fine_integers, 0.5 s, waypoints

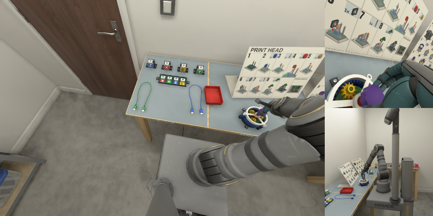R 383 -295 104, 0 0 -100, 76 -64 0, 34, tips 13 14 105, 18 61 105, 3 61 105. Base. Camera 2 170 686, 46 9 -89, 19 -98 0
38305,-29472,10428,28481,13242,30,3408,1279,1425,10465,1777,6072,10512,344,6115,10518,0,0,0

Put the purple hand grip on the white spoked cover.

38502,-29434,8628,28788,12865,-678,1944,1297,2273,10361,1745,5474,10390,366,5667,10430,0,25,0
